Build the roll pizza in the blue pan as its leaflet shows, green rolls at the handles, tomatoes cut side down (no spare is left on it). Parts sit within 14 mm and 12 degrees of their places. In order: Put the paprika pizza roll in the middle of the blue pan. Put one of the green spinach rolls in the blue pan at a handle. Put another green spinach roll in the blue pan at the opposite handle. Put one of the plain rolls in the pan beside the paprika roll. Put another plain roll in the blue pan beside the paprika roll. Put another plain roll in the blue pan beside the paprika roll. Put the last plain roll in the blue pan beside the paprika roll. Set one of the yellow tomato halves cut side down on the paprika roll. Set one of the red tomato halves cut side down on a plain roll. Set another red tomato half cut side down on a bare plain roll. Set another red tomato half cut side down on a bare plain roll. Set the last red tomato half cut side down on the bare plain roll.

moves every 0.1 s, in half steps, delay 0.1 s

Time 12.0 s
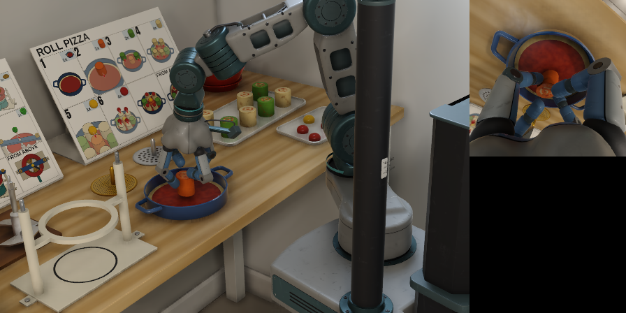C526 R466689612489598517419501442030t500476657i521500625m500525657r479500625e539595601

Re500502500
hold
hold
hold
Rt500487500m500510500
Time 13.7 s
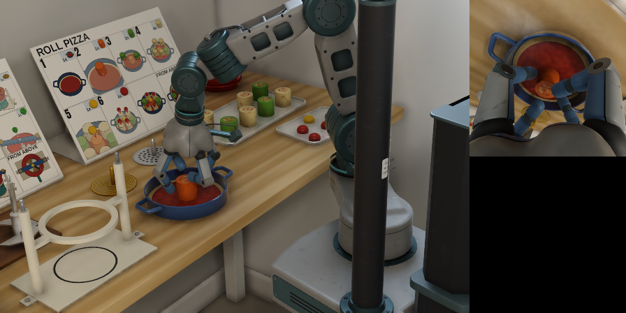C526 R466690612488598517419500441059t500461657i521500625m500539657r479500625e538596601

R502454514498504499500
R506446529496508498500
R515452558496514500500
R524462584494516499500
R529474598492518498500
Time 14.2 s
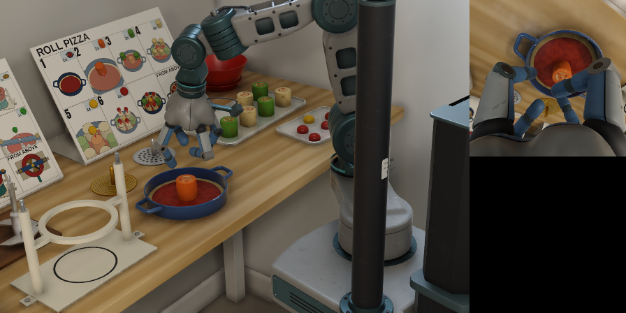C526 R468678621489598515415499448059t500461657i521500625m500539657r479500625e543595603

R529484602492518498500
R532490601495518497500
R536494601495518497500
R534498600495518497500
R532502601495520497500
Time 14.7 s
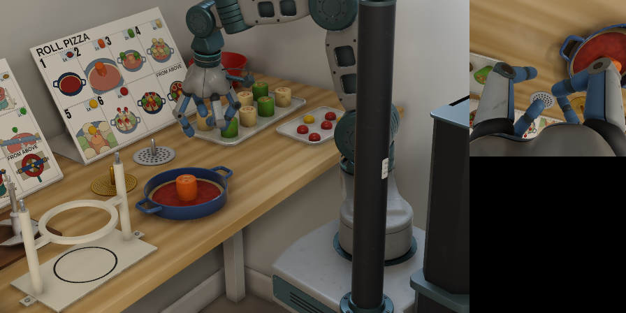C526 R478675648493599509407497463059t500461657i521500625m500539657r479500625e545596609

R526504603493520497500
R524504604493518497500
R521506605495518497500e475528561
R518508602495518496500e475534563
R519508591495516496500
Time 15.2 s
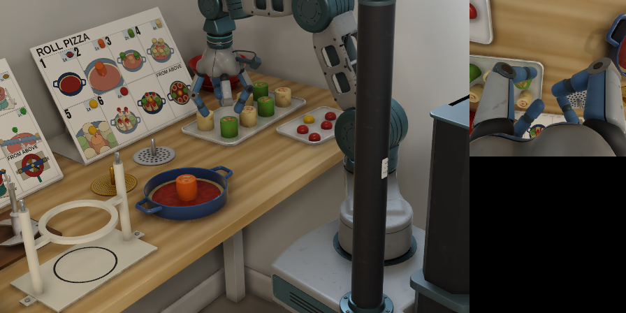C526 R485676676498600503402498480059t500461657i521500625m500539657r479500625e539601623

R513508575496514498500
R508508553498510499500
R505506536501506498500
R503504517501504498500
R500502504
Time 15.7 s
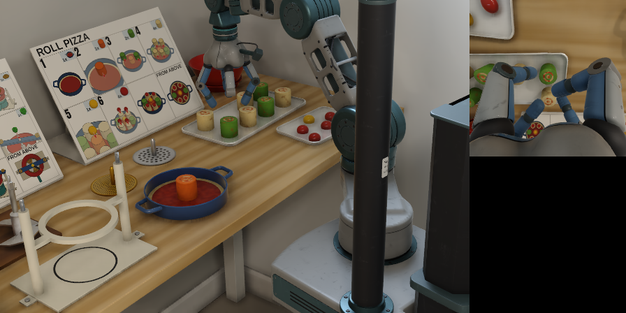C526 R488678692500600500401500490059t500461657i521500625m500539657r479500625e534609635

hold
hold
hold
hold
R497520496
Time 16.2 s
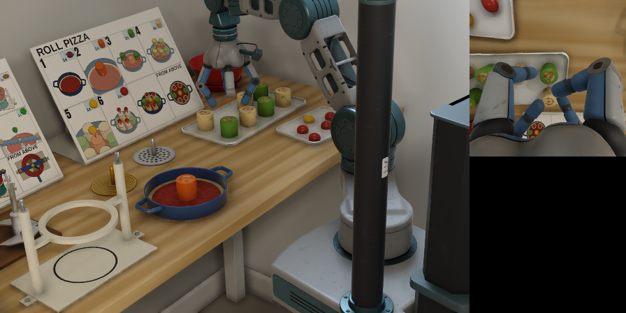C526 R488678692500600500400500490059t500461657i521500625m500539657r479500625e533609636

R496542494
R497556496
R498556499
R500542500501498503500
R500524500
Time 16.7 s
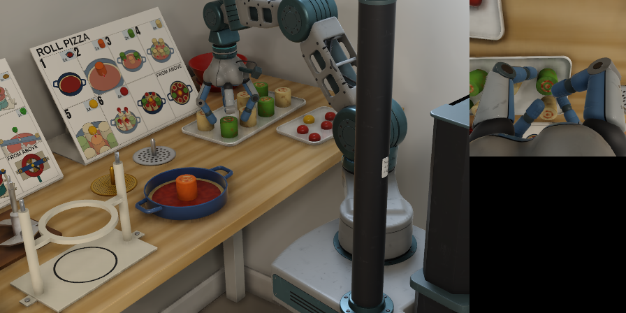C526 R488690691500600500401500490059t500461657i521500625m500539657r479500625e533611636

R503510499500500500500
hold
hold
R500500500
Rt500511500m500490501
Rt500513500
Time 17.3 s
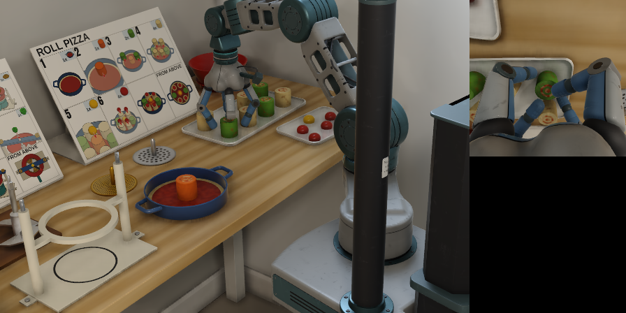C526 R488692691500600500401500489059t500461657i521500625m500539657r479500625e533611637

Rm500490500
Rm500494499
Rt500505499m500491498
Rt500507499m500487497
Rt500508498m500485496
Rt500509497m500483494
Rt500509496m500483493
Rt500510495
hold
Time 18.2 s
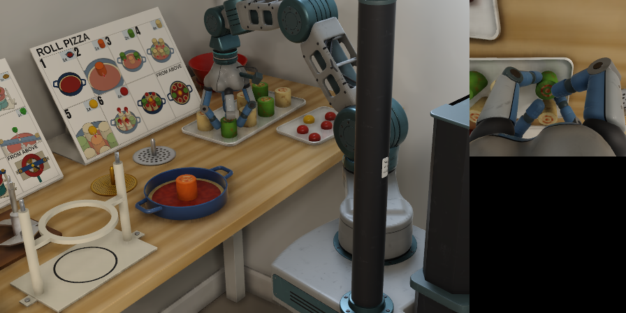C526 R488692691500600500401500489035t500473658i521500625m500528659r479500625e533611637

hold
R500484500
R500468500
R500448496500504500500
R500434487500508500500
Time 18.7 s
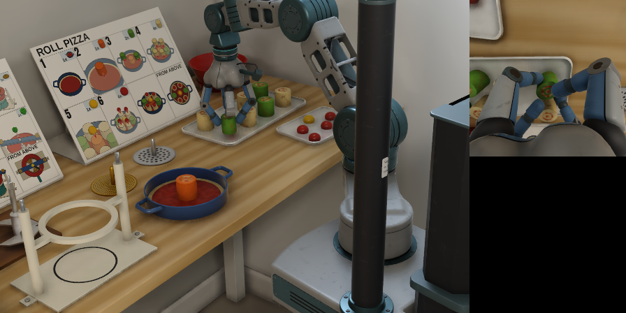C526 R488689691500600500401500489032t500475657i521500625m500526658r479500625e533610636

R496430456497518501500
R494438424497528501500
R495456403497532501500
R493476393497532501500
R491492392496532498500
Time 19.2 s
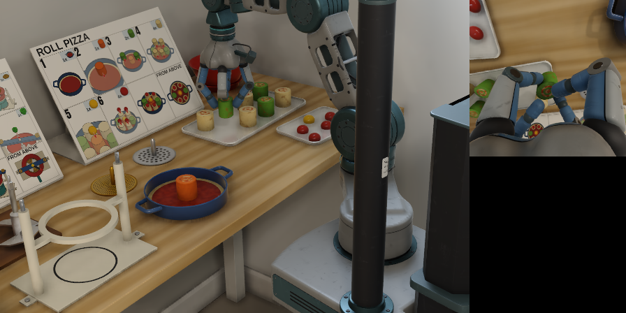C526 R487673676499600500400499509031t500476657i521500625m500526658r479500625e538602625

R486500389496532498500
R481504389498532499500
R480506389498532499500
R477508390498532499500
R475510393498532499500
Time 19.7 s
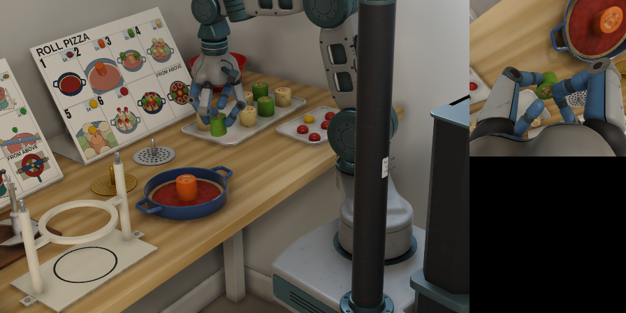C526 R482672647499600500408499538031t500476657i521500625m500525658r479500625e544596610

R478510406498528499500
R482510421501524498500e502500487
R486508440501518498500
R491506463500512500500
R495506482
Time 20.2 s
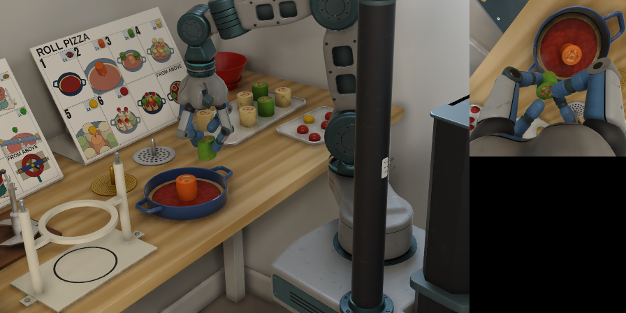C526 R477675624500600501420499560031t500476657i521500625m500525658r479500625e545595605

hold
hold
R500500500497500501500
hold
hold
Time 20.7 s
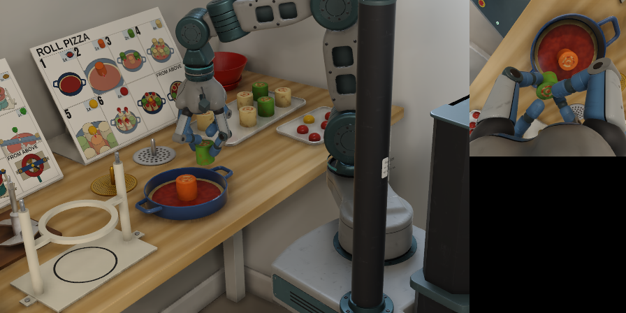C526 R476676622500600500421500562031t500476657i521500625m500525658r479500625e545594604

R500512500501498498500
R498526499
R498542499500498500500
R500552500
R502550501
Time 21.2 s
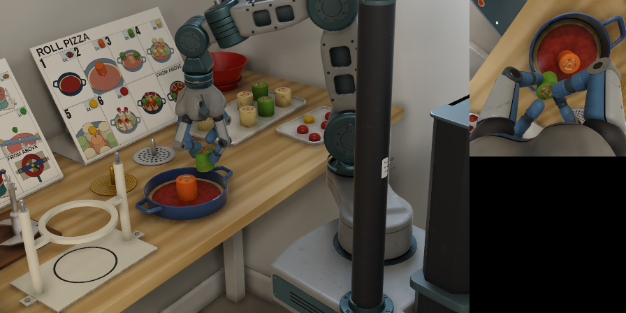C526 R476681622500600500421500561031t500476657i521500625m500525658r479500625e543595605

R500540500
R500526500
R501516498
hold
hold
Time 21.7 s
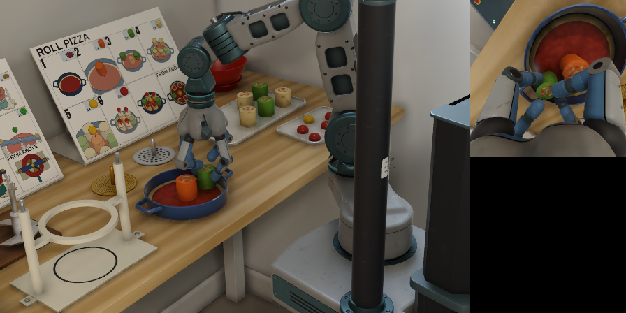C526 R476691622500600500421500561031t500476657i521500625m500525658r479500625e539595606

hold
Rt500487500m500510500
Rt500485499m500508498
Rt500487497
Rt500490500m500511500
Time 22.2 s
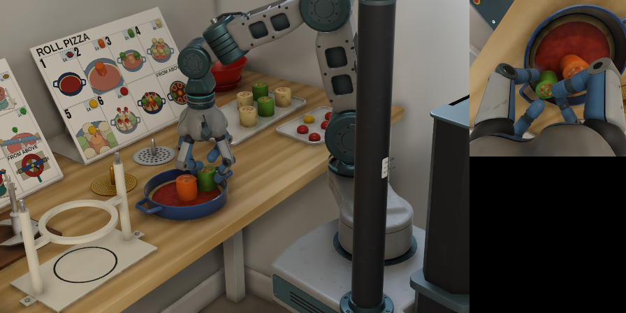C526 R476691621500600500420500561048t500464656i521500625m500531657r479500625e540595606

Rt500497502m500508501
Rt500500503m500505501
Rt500503501
hold
Rt500501500
hold
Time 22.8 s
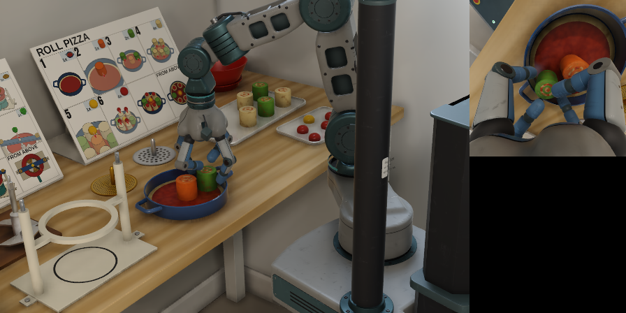C526 R476691621500600500420500561059t500461657i521500625m500539657r479500625e540595606

hold
R500486500
R501470503
R503454512500496500500
R505444527500494500500
R513448557499490497500
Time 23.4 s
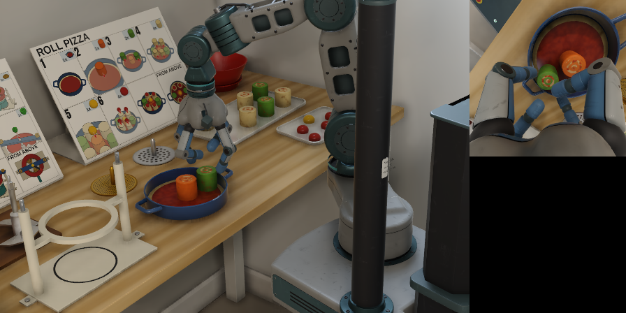C526 R476683623500600500419500559059t500461657i521500625m500539657r479500625e542595605

R520458585499486497500
R524472600499486497500
R525482602499486497500
R521486605500486500500
R521488605500486500500
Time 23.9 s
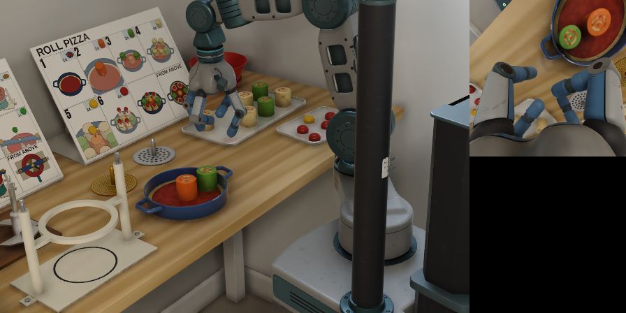C526 R482674647501600498413502548059t500461657i521500625m500539657r479500625e543596610

R521486605500486500500
R519484604503486499500
R525488602503486499500
R533494599502486501500
R542502599502486501500
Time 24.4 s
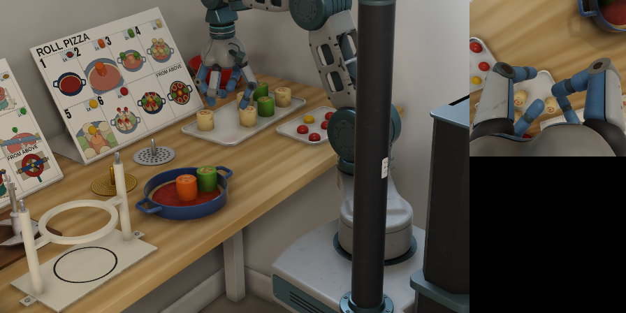C526 R489671675502600498407502536059t500461657i521500625m500539657r479500625e538600623

R545508597502486501500
R546512595502486501500
R546514595502486501500
R546514595504486502500
R543516591504486500500
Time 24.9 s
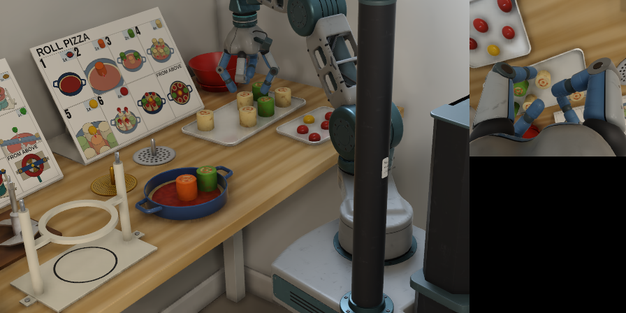C526 R502673701501600498403501523059t500461657i521500625m500539657r479500625e537608638

R538516582503488499500
R531516570502490501500e469540543
R523516549504494502500e460524523
R513514528504496500500e469512505
R505510509e482500496
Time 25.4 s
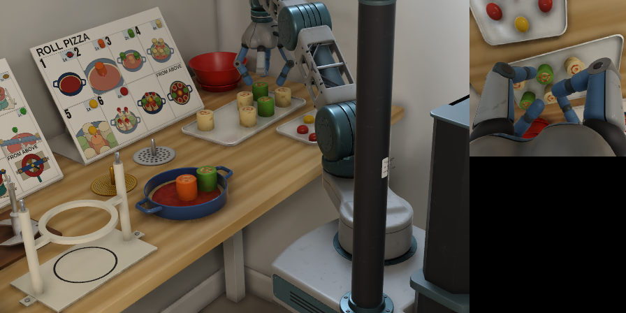C526 R512676720500600499401500513059t500461657i521500625m500539657r479500625e532621652

R502504501e493494492
hold
hold
R498514499e504496497
R499528502e509496500
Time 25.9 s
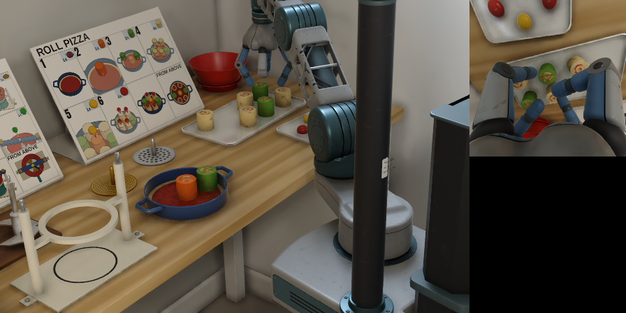C526 R512677721500600501401500513059t500461657i521500625m500539657r479500625e530621652

R501540503e508496502
R499548502e503498504
R499548502
R499540502
R500526500
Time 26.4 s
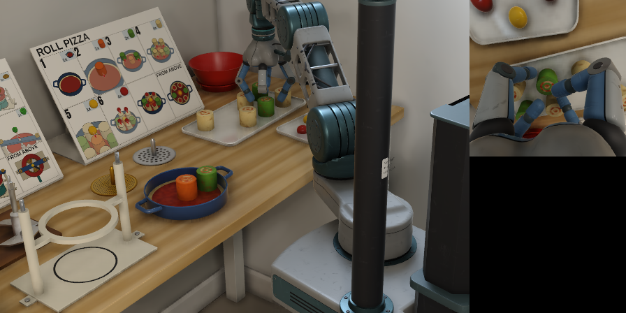C526 R512689721501600500401500513059t500461657i521500625m500539657r479500625e531621652

R500514500
R500506500
hold
hold
hold
Rt500511500m500491501
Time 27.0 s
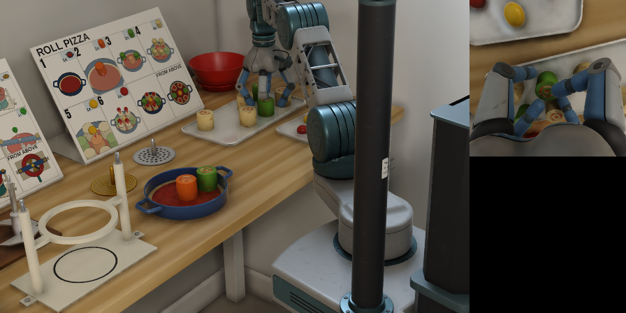C526 R512692721500600500401500513059t500461657i521500625m500539657r479500625e531621652

hold
Rm500490501
Rm500493500
Rm500493499
Rt500502500m500489497
Rt500503500m500487496
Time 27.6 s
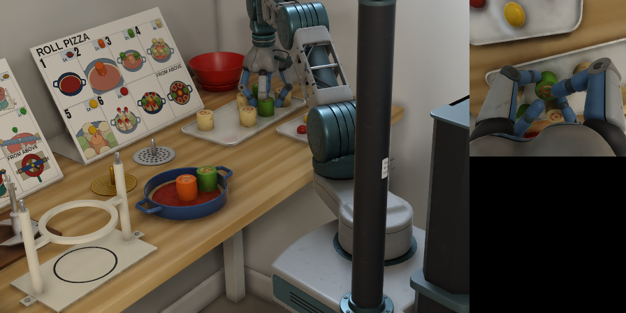C526 R512692721500600500401500513040t500471658i521500625m500530659r479500625e531621652

Rt500505499m500485495
Rt500506498m500485494
Rt500508497
hold
hold
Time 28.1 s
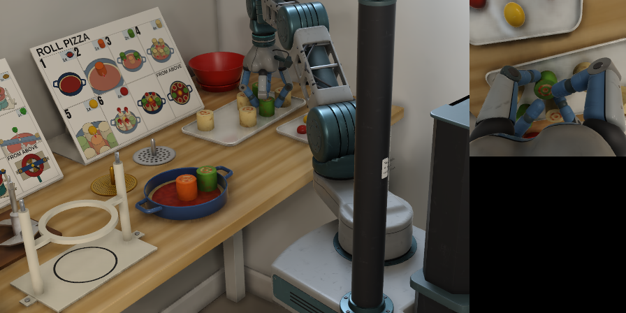C526 R512692721500600500401500513035t500470658i521500625m500525658r479500625e531621652

R500486500
R500468500
R498446495
R492432485500502500500
R475432459498506499500
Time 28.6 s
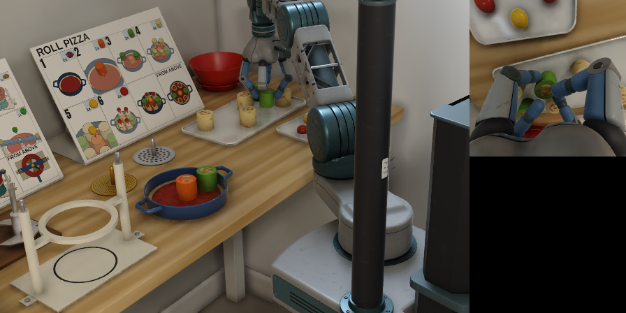C526 R512684721500600501401500513033t500471658i521500625m500523657r479500625e531620651

R458442429498510499500
R451454413498512499500
R452464404498512499500
R453474403498512499500
R455482399498512499500
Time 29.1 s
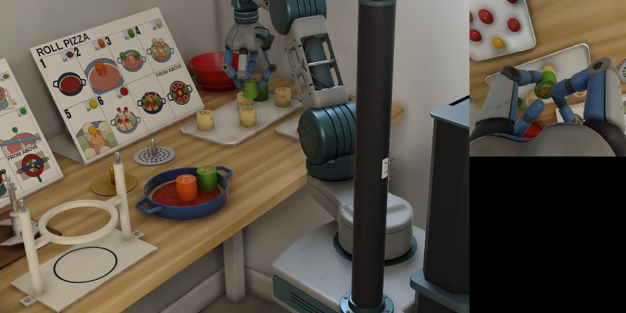C526 R500671700501600500403501523032t500471658i521500625m500523657r479500625e527607636

R457488395498512499500
R458494396498512499500
R457500395498512499500
R456502397498512499500
R456504397498512499500
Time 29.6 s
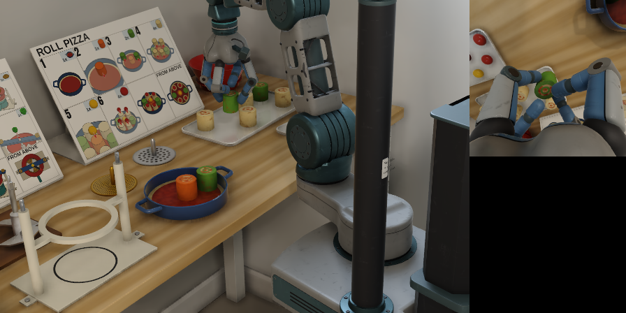C526 R488669672501600500406501534032t500471658i521500625m500522657r479500625e526597614

R456504397497512501500
R453504398497510501500
R453504398498510499500
R453506398498512499500
R455506399497512501500
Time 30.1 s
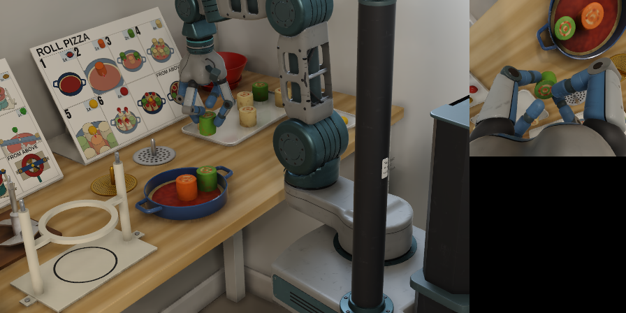C526 R475670645501600500410501544032t500471658i521500625m500522657r479500625e526594596

R455506399499512502500
R455506399499512502500
R453506398499510502500
R454508401499510502500
R460510412498510499500
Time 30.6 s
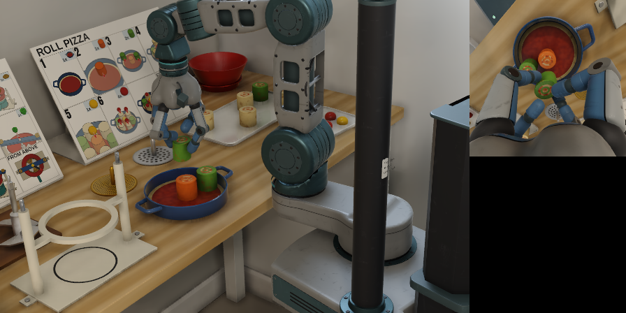C526 R462672617500600500416500554032t500471658i521500625m500522657r479500625e525594584

R466508426498508499500
R476508449499506502500
R485508466499504502500
R494506484
R497502496
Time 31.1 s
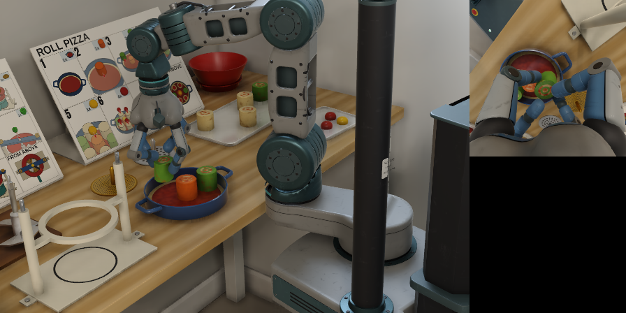C526 R455675602500600500419500559032t500471658i521500625m500522657r479500625e521594578

hold
hold
R496510503500506500500
R494524504500512500500
R495540502500512500500
R497550501502508501500
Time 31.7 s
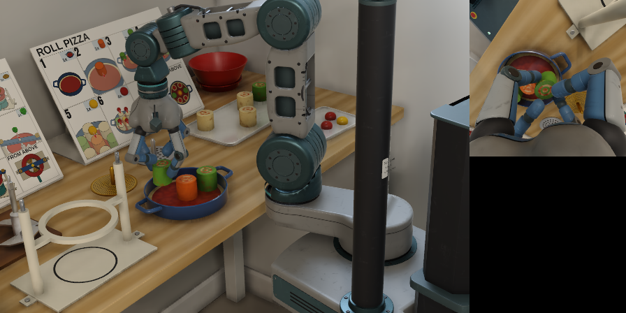C526 R454677602500600499422500563032t500471658i521500625m500522657r479500625e519594578

R499552502502504501500
R502548501500502500500
R502534501
R500518500
R500508500
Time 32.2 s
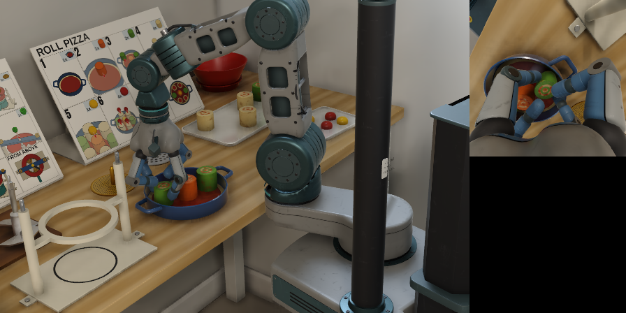C526 R454690602500600500425501566032t500471658i521500625m500522657r479500625e515594580

hold
hold
Rt500488500m500509499
Rt500484499m500508499
Rt500485498m500508499
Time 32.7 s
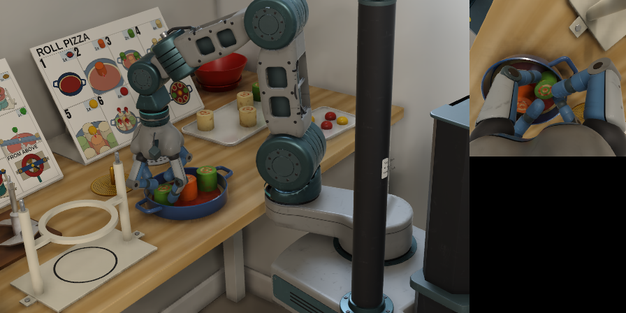C526 R454691602500600500425500566034t500470658i521500625m500523656r479500625e514594580

Rt500492499m500510500
Rt500501501m500511501
Rt500505501m500508502
Rt500505501
hold
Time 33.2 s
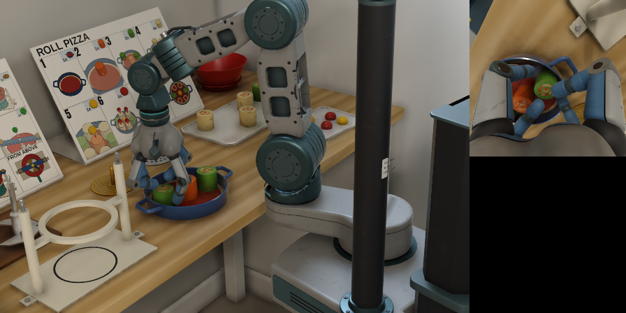C526 R454691602500600500425500566061t500458657i521500625m500538656r479500625e515594580

hold
R500486500t500501500
R501472503
R503456512500496500500
R505446527498490499500
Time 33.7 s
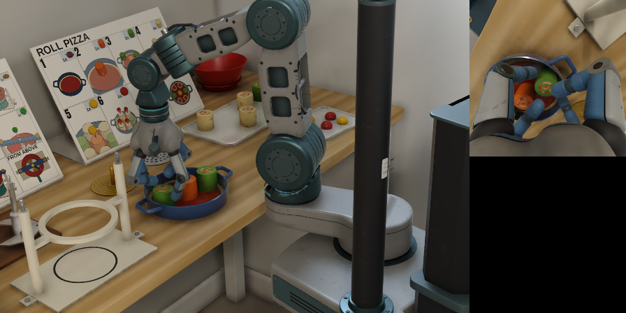C526 R454688602500600500425500566059t500461657i521500625m500539657r479500625e516594579

R509448555496482498500
R514458582496478498500
R518470597496476498500
R518476602498476499500
R518482602498476499500
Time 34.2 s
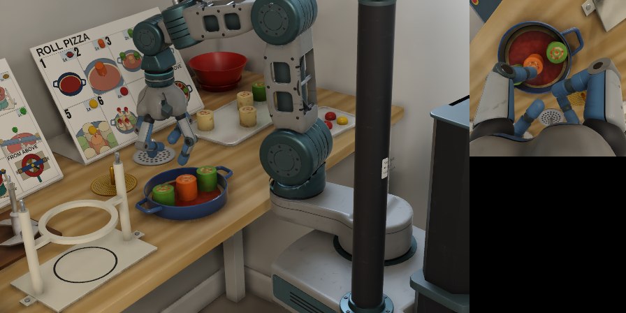C526 R457676619501600497415502553059t500461657i521500625m500539657r479500625e518594587

R516486603500476500500
R516490603500476500500
R514490602500476500500
R511490603500476500500
R507492603502476501500
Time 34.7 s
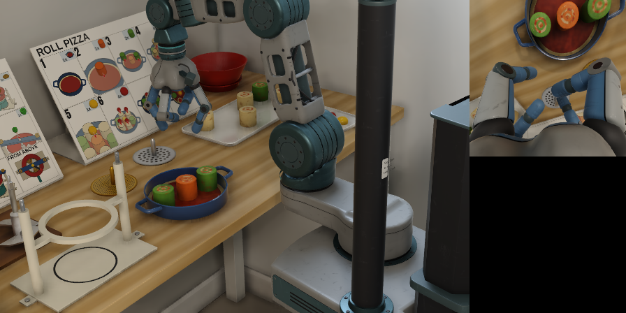C526 R462672647502600496405503531059t500461657i521500625m500539657r479500625e515597603

R507500603502476501500
R508506601502478501500
R514510602503478504500
R519514600503476504500
R526514599503476504500
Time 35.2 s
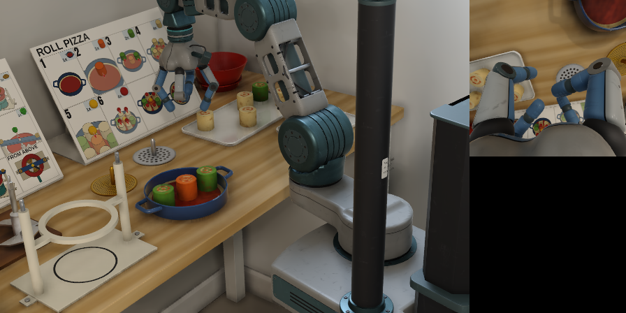C526 R465672675502600496400502509059t500461657i521500625m500539657r479500625e511605622

R525516596505478503500
R523516586505480503500
R519514571504482502500
R514512551504488502500
R509510533504492502500
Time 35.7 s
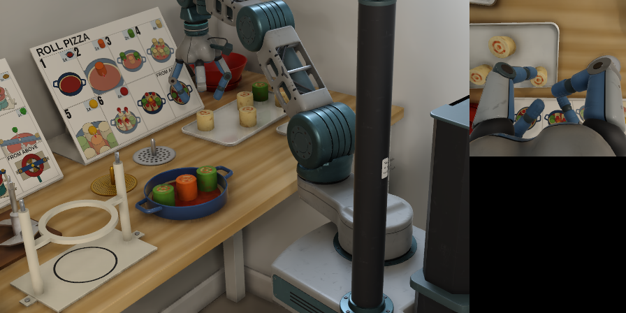C526 R472676699501600499401500488059t500461657i521500625m500539657r479500625e511617639

R504506515
hold
hold
hold
R497520501
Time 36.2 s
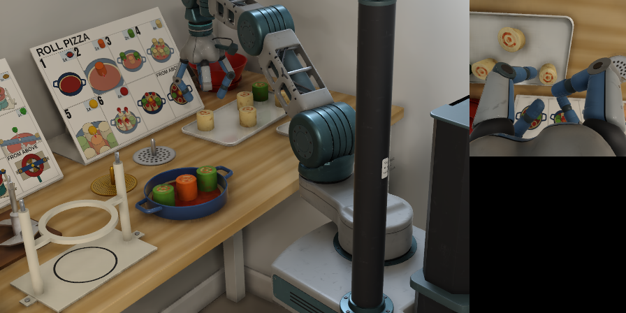C526 R473678703500600500401500485059t500461657i521500625m500539657r479500625e511619642

R496542503
R497556501
R498558499500500500500
R500542500
R500526500
